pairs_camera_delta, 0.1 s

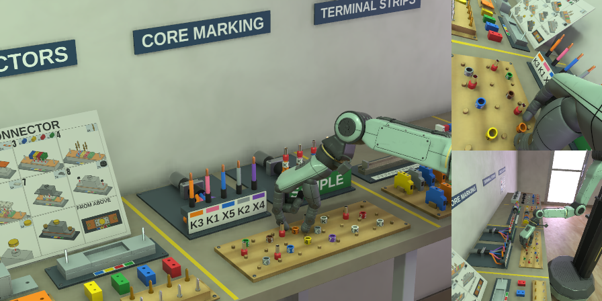R 156 167 1698, 2 94 33, -97 -6 23, 12, tips 19 34 149, 21 78 150, 8 52 90, -13 49 80. Base. Camera 804, -3 -93 -37

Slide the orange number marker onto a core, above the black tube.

position x=+0 y=+2 z=+1 rotation rx=+0.0 ry=+0.0 rz=+0.1 grip=-1 thumb thumb_x=+0 thumb_y=+2 thumb_z=+0 index index_x=+0 index_y=-1 index_z=+0 middle middle_x=+0 middle_y=+0 middle_z=+0 ring ring_x=+0 ring_y=+0 ring_z=-1 | base forward=+0 left=+0 turn_left=+0.0
